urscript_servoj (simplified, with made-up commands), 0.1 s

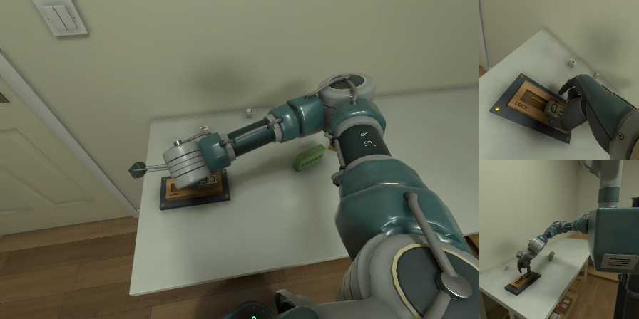R joints 80 43 -100 124 39 -92 107, 480 -100 61, 0 0 -100, 93 -37 0, 36, tips 15 13 125, 15 83 125, 6 45 69, -10 41 61, -22 40 55. Torso joints 663. Base. Head -29 52. Camera 119 -40 578, 54 -30 -79, -49 -87 0
servoj([1.3918, 0.7478, -1.7380, 2.1637, 0.6739, -1.5998, 1.8747])
rq_move(160)
set_thumb([0.015, 0.013, 0.125])
set_index([0.015, 0.083, 0.125])
set_middle([0.006, 0.045, 0.069])
set_ring([-0.010, 0.041, 0.061])
set_little([-0.022, 0.040, 0.055])
set_torso([0.663])
set_base([0.000, 0.000, 0.0000])
set_head([-0.5105, 0.9013])

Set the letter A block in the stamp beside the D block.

servoj([1.4085, 0.7408, -1.6771, 2.1128, 0.7414, -1.6656, 1.9342])
rq_move(168)
set_thumb([0.015, 0.014, 0.125])
set_index([0.015, 0.080, 0.125])
set_middle([0.006, 0.044, 0.073])
set_ring([-0.010, 0.041, 0.063])
set_little([-0.021, 0.039, 0.058])
set_base([0.000, 0.000, -0.0001])
